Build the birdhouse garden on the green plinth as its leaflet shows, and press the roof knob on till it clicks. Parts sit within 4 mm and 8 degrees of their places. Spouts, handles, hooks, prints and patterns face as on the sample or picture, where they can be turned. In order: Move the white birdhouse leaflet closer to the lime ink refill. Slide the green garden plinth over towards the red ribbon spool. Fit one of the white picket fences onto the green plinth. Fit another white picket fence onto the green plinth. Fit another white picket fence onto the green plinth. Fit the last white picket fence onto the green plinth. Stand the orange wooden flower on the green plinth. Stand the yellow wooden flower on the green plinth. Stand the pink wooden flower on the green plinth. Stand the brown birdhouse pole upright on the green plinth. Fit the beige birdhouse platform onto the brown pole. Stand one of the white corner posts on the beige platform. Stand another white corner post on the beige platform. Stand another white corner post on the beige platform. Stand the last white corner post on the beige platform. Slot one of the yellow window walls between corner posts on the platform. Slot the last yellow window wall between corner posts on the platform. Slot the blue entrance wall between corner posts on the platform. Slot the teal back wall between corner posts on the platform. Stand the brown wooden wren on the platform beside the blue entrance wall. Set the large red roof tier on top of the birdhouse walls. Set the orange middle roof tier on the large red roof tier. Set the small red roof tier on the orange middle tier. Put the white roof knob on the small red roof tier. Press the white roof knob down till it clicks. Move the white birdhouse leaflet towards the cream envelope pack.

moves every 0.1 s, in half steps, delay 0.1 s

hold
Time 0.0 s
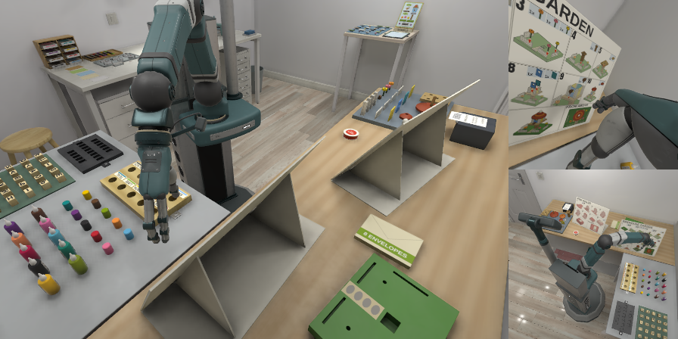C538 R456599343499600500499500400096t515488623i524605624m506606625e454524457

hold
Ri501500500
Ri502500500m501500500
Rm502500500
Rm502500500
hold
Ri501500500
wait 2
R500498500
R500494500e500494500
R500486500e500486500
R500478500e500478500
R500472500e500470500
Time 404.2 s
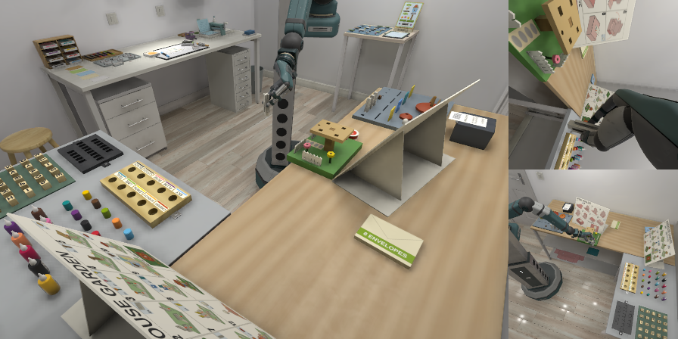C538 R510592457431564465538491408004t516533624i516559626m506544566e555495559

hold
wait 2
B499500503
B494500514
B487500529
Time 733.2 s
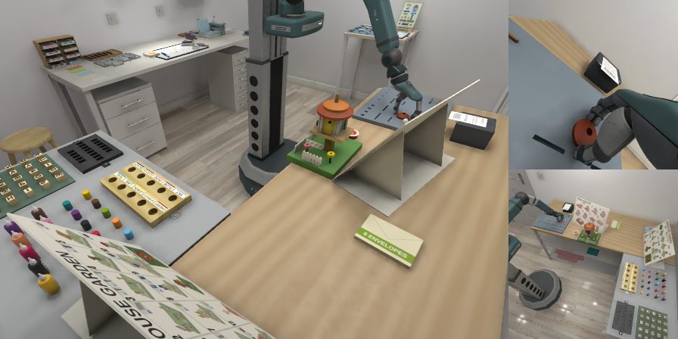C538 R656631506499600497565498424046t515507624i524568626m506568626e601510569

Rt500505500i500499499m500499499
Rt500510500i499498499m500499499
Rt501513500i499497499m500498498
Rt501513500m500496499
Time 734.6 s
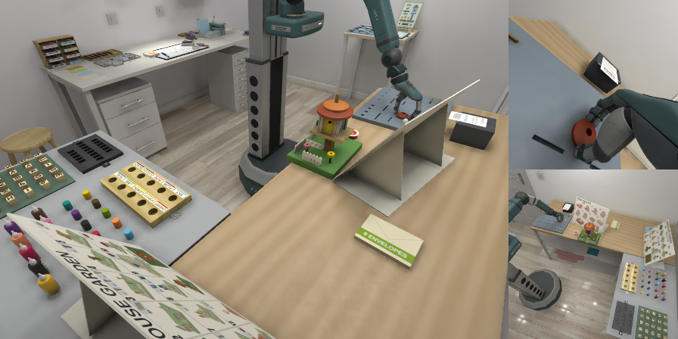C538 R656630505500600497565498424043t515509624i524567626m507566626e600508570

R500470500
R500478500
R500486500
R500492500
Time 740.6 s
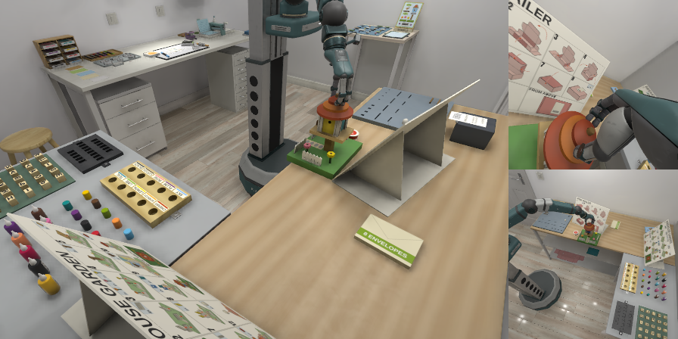C538 R563584443497600497509498400044t516508624i524568626m506567626e553499555

Rt501509500i500496499m500496499
Rt500503500i500499500m500499500
R500500500t500499500i500501500m500501500
Rt500497500i500503500m500503500
Rt500495500i500505500m500505500
Rt500488499i500520499m500522499
Rt500493500i500517500m500518500
Rt500501500m500513499
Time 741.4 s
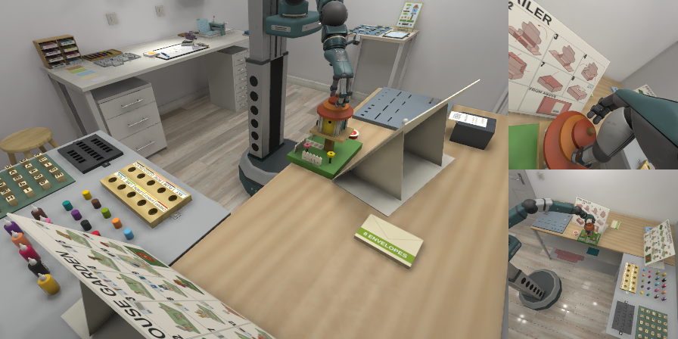C538 R563584443497600497509498400070t515499624i524584626m506584626e553499555

Rt500508500
hold
Ri500500499
hold
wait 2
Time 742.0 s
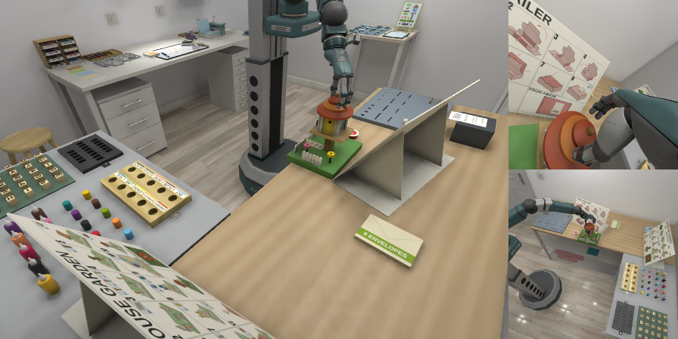C538 R563584443497600497509498400066t516506624i524587625m506587625e553499555

R500482500t500507500i500493500m500494500
R502464502t500513500i500487500m500488500
R516460509500498500500t500513500i500487500m500488500
R534472517500494500500t500511500i500493500m500489500
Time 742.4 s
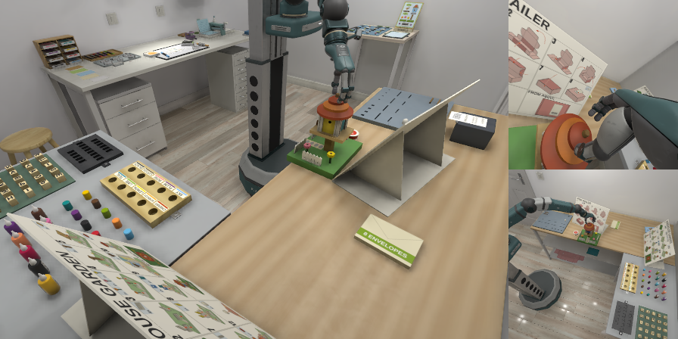C538 R564579444497600497510497400045t516516624i524576625m506577625e554495556

R559498528500492500500t500502500i499499500m500499500
R580522540500488500500t499501500i500497500m500496500
R590536548502486500500t500498500i499500500m501500500
R593542552502486500500t500503500i500498500m500497500
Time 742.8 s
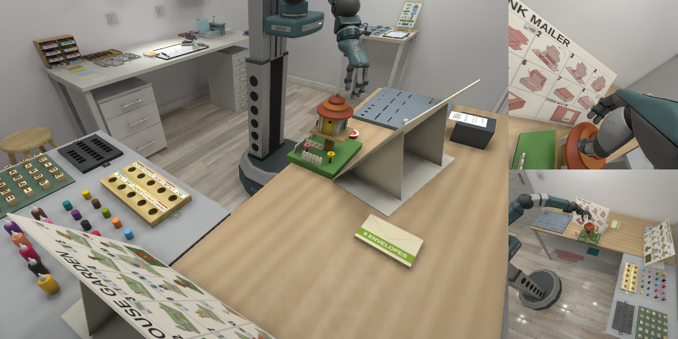C538 R579582452498600497518498402038t515520624i524573625m506572625e560491560

R593542552502486498500i500498500
R595542553502486498500i500499500
R595544553502484500500t500499500i500501500
R595546551502484500500t500503500i500499500m500498500
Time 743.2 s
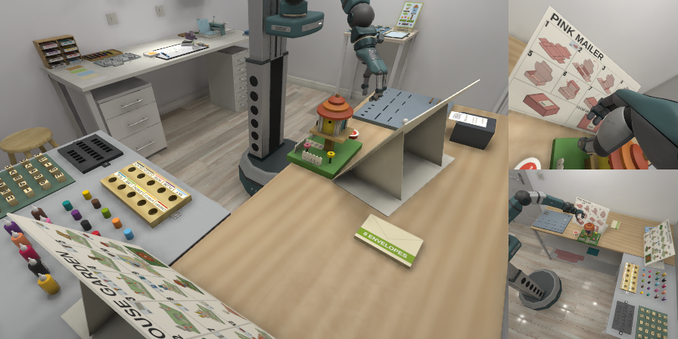C538 R598591463499600498528498404034t516522624i524572625m506571625e568490562

R593548552502486500500t500499500i500501500m501500500
R593548552502486498500t500504500i500498500m500499500
R593548552500484498500t499500500i500499500m500501500
R592552550500484500500
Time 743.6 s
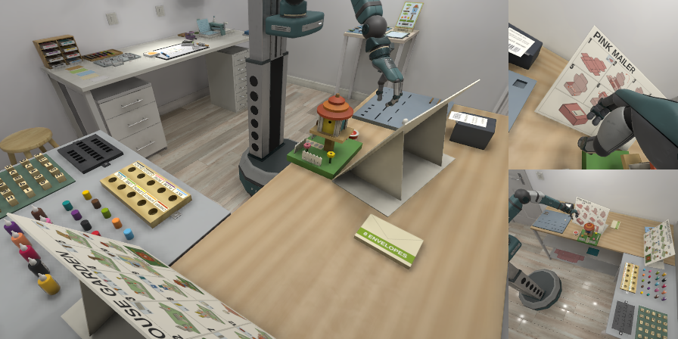C538 R617601474499600498539499408032t515524624i524571625m506570625e578493563

R590554550502484500500t500499500
R590556548502486500500t500499500
R588556549502486500500
R586558547500486500500
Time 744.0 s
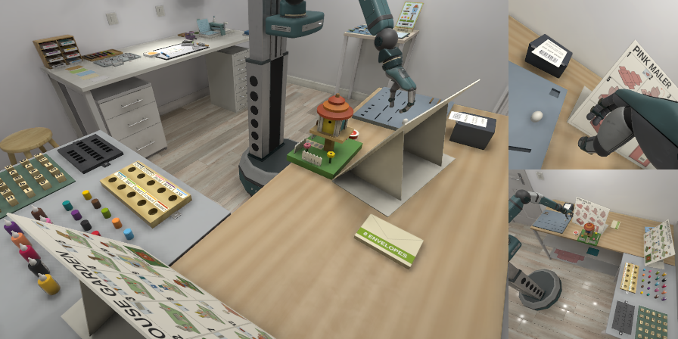C538 R636613484499600500549500413033t515523624i524571625m506571625e587500564

R575554545500486500500
R562548540500490500500
R543538528500494498500
R526526515500496498500
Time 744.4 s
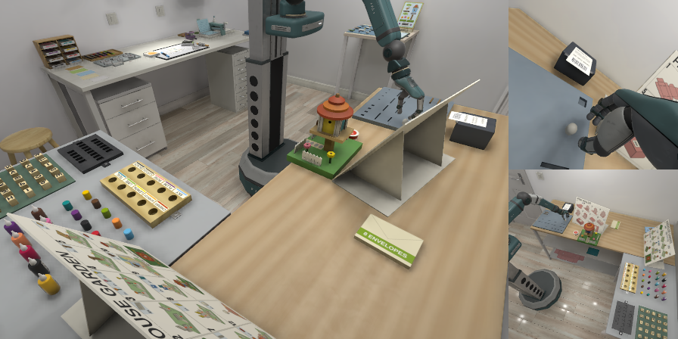C538 R649623492500600500556500417033t515523624i524571625m506571625e595508566

R514516507
R507510505
hold
hold
